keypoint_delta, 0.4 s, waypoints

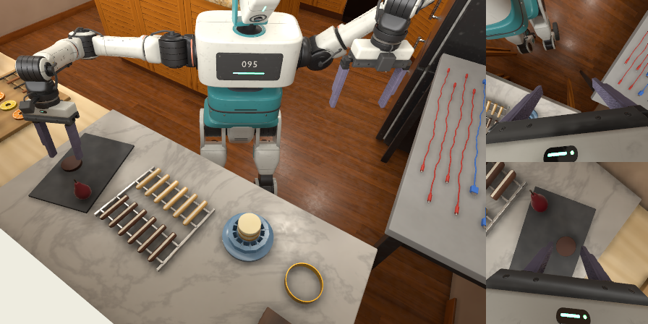R -506 681 568, -2 97 -25, -100 0 8, 70. L 336 482 617, 0 100 0, 100 0 5, 128. Base. Camera 1618, 4 77 63, 100 -5 0

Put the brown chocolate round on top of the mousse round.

R500534492500501502500500502 L500500500
